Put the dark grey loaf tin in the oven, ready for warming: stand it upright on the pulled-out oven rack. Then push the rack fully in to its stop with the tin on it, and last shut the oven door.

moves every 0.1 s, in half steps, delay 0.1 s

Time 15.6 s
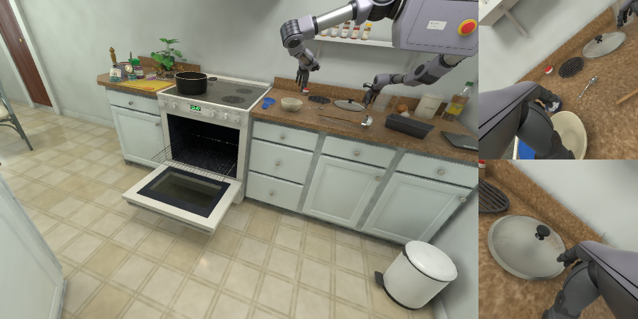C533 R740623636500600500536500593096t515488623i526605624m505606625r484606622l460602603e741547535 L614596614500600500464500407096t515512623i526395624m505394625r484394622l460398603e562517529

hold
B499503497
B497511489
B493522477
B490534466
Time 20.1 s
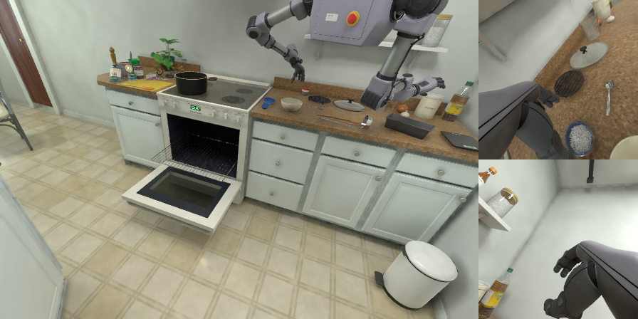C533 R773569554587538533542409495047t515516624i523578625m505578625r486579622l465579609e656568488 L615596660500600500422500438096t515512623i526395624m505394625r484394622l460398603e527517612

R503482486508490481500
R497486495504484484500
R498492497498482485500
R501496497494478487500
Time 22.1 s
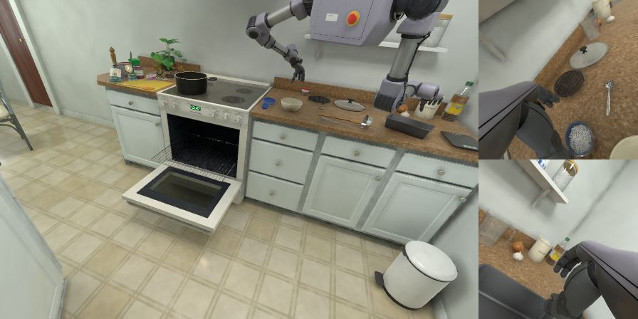C533 R774594552535589528570455555048t515516624i523578625m505578625r486579622l465579609e670568485 L615596660500600500422500438096t515512623i526395624m505394625r484394622l460398603e527517612

R502508503485500518500
hold
hold
hold
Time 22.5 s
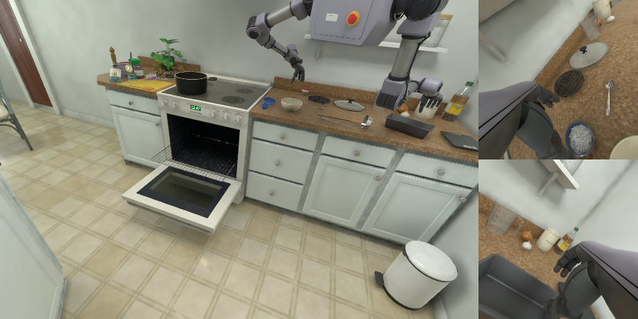C533 R774596552528593522573464558048t515516624i523578625m505578625r486579622l465579609e673567487 L615596660500600500422500438096t515512623i526395624m505394625r484394622l460398603e527517612

hold
hold
R490520503502496499500
R478542506503490498500
R465564507504486495500
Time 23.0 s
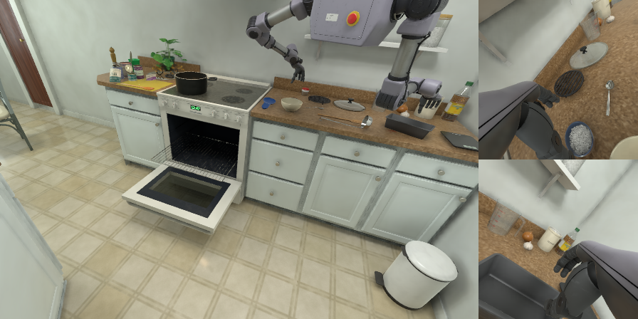C533 R772600553528593524571463560048t515516624i523578625m505578625r486579622l465579609e671568487 L615596660500600500422500438096t515512623i526395624m505394625r484394622l460398603e527517612

R460574510506482494500
R464566510506484494500
R478544506504490495500
R488522503
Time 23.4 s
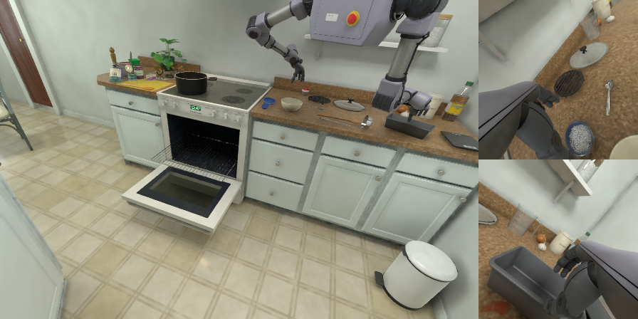C533 R764613555529591530562458566048t515516624i523578625m505578625r486579622l465579609e667568484 L615596660500600500422500438096t515512623i526395624m505394625r484394622l460398603e527517612

R496506500500498500500
hold
R502500499
R502504499t500502500i500498500m500498500r500498500l500498500
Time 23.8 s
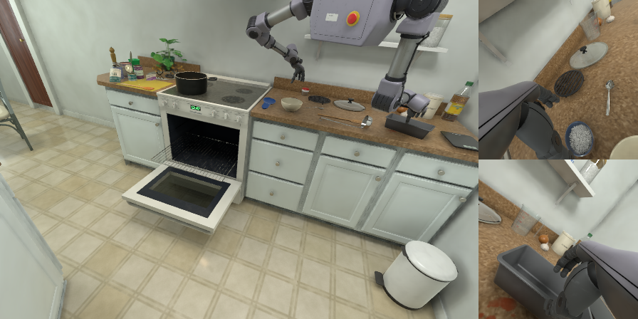C533 R764614555529591531562458566048t515516624i523578625m505578625r486579622l465579609e667569484 L615596660500600500422500438096t515512623i526395624m505394625r484394622l460398603e527517612

R504520502t500505500i500495500m500495500r500495500l501495500
R505538504m500495500l501495500
R506548506t500504500i500495500m500495500r500495500l501495500
R505552504t500504500i500495500m500495500r500495500l501495500
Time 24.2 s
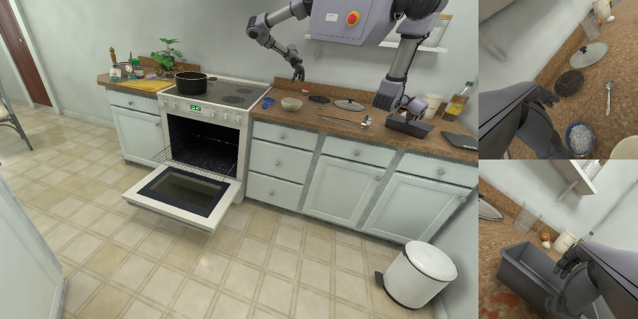C533 R765621556529591531562458566038t515520624i523573625m505573625r487574622l466573609e669568485 L615596660500600500422500438096t515512623i526395624m505394625r484394622l460398603e527517612

R505550504t500504500i500495500m500495500r500495500l501495500
R505542504t500504500i500495500m500495500r500495500l501495500
R502522503t500504500i500495500m500495500r500495500l501495500
R501506502t500504500i500495500m500495500r500495500l501495500
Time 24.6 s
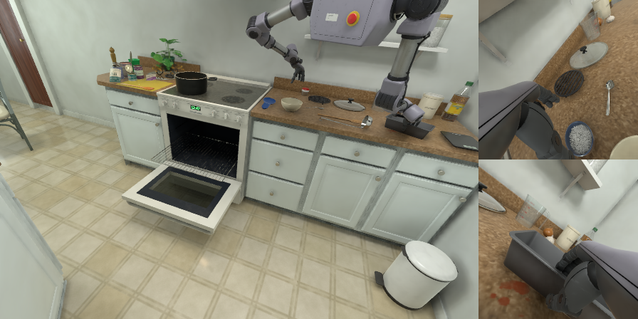C533 R766629557529591531562458566027t515525624i522567625m505567625r487567622l468567609e672567487 L615596660500600500422500438096t515512623i526395624m505394625r484394622l460398603e527517612

R500502500t500504500i499495500m500495500r500495500l501495500
Rt500505500i499495500m500495500r500495500l501495500
Rt500505500i499494500m500495500r500495500l501495500
Rt500505500i499494500m500495500r500494500l501495500
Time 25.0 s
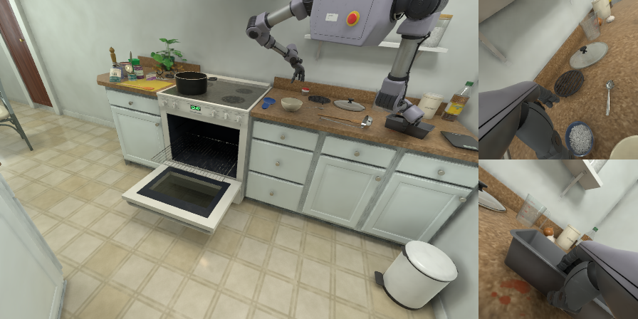C533 R766629557529591531562458566015t515530624i522560626m505560625r488561622l469561609e672567488 L615596660500600500422500438096t515512623i526395624m505394625r484394622l460398603e527517612

Rt500505500i499494500m500495500r500494500l501495500
Rt500505500i499494500m500495500r501494500l501495500
Rt500505500i499494500m500495500r501494500l501495500
Rt500505500i500499499m500495500l501496500
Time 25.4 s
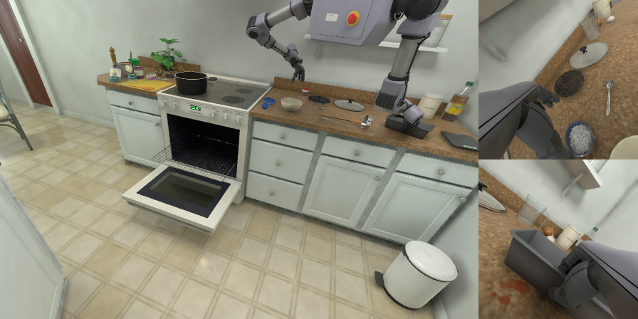C533 R766629557529591531562458566004t515536624i521555627m505554626r489554622l470555609e672567488 L615596660500600500422500438096t515512623i526395624m505394625r484394622l460398603e527517612

Rt500505500
Rt501506498i499493498m500498499r500497499l501497500
Rt502519492i499485495m500495496r500496498l500498499
Rt504530485i498479492m500492495r500494497l500496499
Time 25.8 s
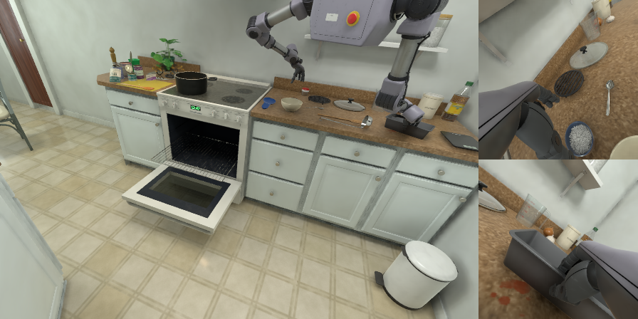C533 R766629557529591531562458567000t515538624i521552626m505552625r489551622l471552610e672567488 L615596660500600500422500438096t515512623i526395624m505394625r484394622l460398603e527517612

R499498498t505534482i498479490m500492495l500497499
R500482500m500492496r500496498l500498499
R501460502i498479490l500498499
R504430502l499499500
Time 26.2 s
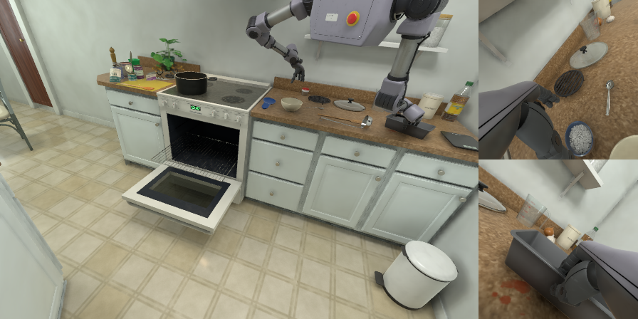C533 R766626557528591530562459567000t515539624i521552626m505551625r489550621l471551609e671568487 L615596660500600500422500438096t515512623i526395624m505394625r484394622l460398603e527517612

R503410501l499500500
R503404498502500499500
R507402496l499498500
R512400493502502499500l499499500
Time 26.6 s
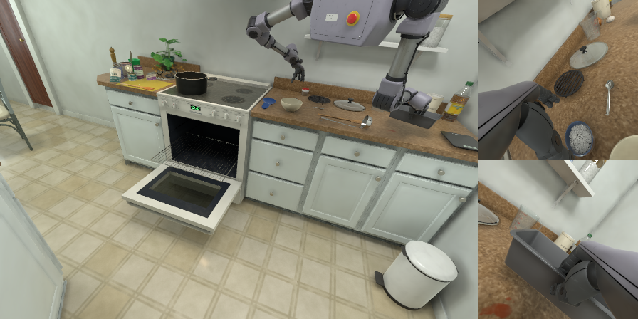C533 R766607556528591530562459566000t515539624i521552626m505551625r489550621l471552609e668568485 L615596660500600500422500438096t515512623i526395624m505394625r484394622l460398603e527517613

R515390491502504499500l499498499
R517390490502504499500l499498499
R519388489502504499500l499499500
R521392488501504497500l499500500
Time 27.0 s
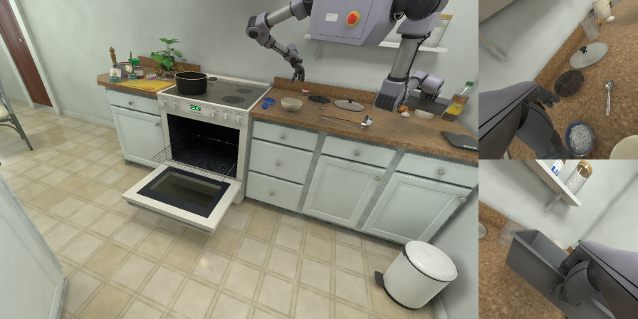C533 R769584554529591530564458564000t515539624i521552626m505551625r489550621l471551609e672568485 L615596660500600500422500438096t515512623i526395624m505394625r484394622l460398603e527517613

R519394489501506497500r500497499l499499500
R515414491l499498500
R510440494500502500500l499499500
R507466496l499498499
